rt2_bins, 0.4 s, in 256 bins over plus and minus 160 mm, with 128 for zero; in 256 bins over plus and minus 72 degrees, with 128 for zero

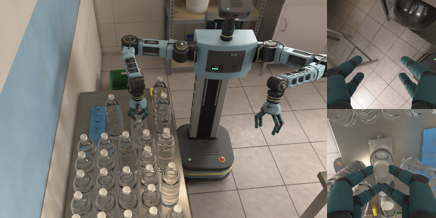R 344 -459 229, 1 0 -100, -3 -100 0, 22, tips 18 -19 130, 19 19 130, -19 5 126, -19 -5 126. L 485 161 294, 41 -7 -91, -70 -66 -27, 71, tips 19 43 131, 19 -44 131, -19 -44 131, -19 44 131. Base. Camera 1386 -366 1371, -69 2 -72, 2 100 1

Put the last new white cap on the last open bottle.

0 132 135 128 128 128 74 239 128 128 128 128 128 128 128 128 128 128 128 128 128 128 128 128 128 128 95 128 128 128 128 128 128 128 128 128 128 128 128 128 128 128
